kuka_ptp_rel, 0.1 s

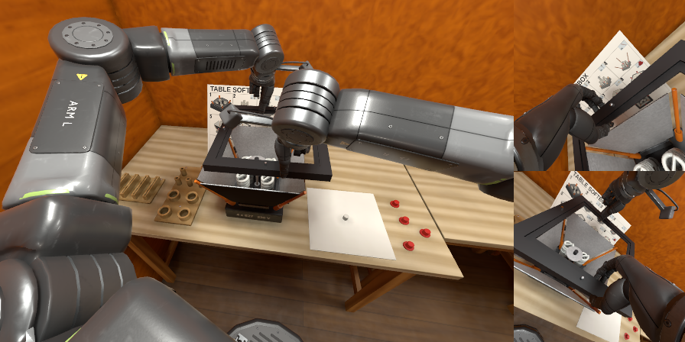R joints 103 -2 -84 98 -114 87 -102, 394 166 1077, 0 -1 -100, 92 38 0, 30, tips 15 24 124, 23 69 125, 7 69 125, -10 43 56, -22 42 51. L joints 121 41 -119 81 75 -72 60, 603 340 1078, -6 16 -99, -93 -37 0, 30, tips 15 -23 124, 24 -68 125, 7 -68 125, -10 -42 56, -22 -42 51. Torso joints 302. Base. Head 30 43. Camera 77 48 1395, 60 36 -71, 51 -86 -1

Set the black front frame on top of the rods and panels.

R: PTP_REL {A1 -0.02, A2 0.08, A3 0.01, A4 0.03, A5 0.00, A6 -0.03, A7 -0.03}
R: GRIP(14.9)
L: PTP_REL {A1 -0.03, A2 -0.08, A3 0.00, A4 -0.07, A5 0.01, A6 -0.01, A7 0.01}
L: GRIP(14.8)
SET_base({forward -9.3, left 8.2, turn_left 0.08})
